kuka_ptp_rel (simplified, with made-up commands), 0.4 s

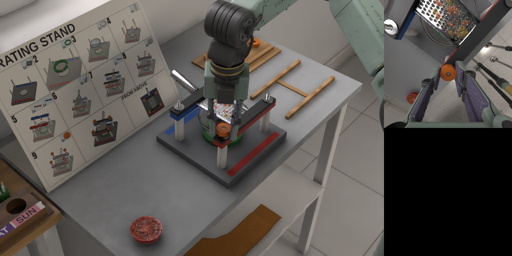R joints 13 112 -72 121 -62 93 147, 447 305 138, 0 0 -100, -57 -82 0, 29. Torso joints 583. Base. Camera -204 772 882, 63 -38 -68, -51 -86 0

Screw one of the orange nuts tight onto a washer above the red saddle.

PTP_REL {A1 -1.86, A2 -4.88, A3 2.42, A4 0.12, A5 -2.84, A6 4.97, A7 -28.61}
GRIP(40.1)
